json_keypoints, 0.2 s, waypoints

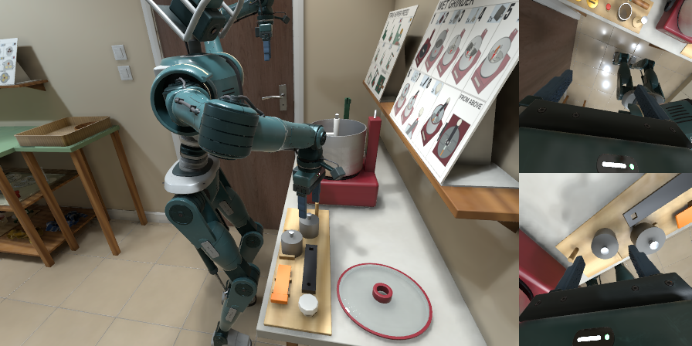R 363 -254 107, 0 1 -100, -48 -88 0, 78. L 232 346 463, 0 0 -100, 0 -100 0, 110. Base. Camera 306 -905 551, -11 88 -45, 99 8 -7
{"right": {"points": [363.0, -254.5, 227.5, 386.3, -211.0, 107.7, 339.2, -296.7, 107.3]}, "left": {"points": [232.1, 346.0, 583.5, 232.3, 281.1, 463.5, 232.2, 411.1, 463.5]}, "base": [0.0, 0.0, 0.000]}

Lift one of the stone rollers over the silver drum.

{"right": {"points": [362.6, -254.3, 210.5, 385.8, -210.8, 90.7, 338.8, -296.5, 90.3]}, "left": {"points": [232.2, 346.1, 583.8, 232.4, 281.1, 463.8, 232.3, 411.1, 463.8]}, "base": [-0.1, -0.2, 0.000]}
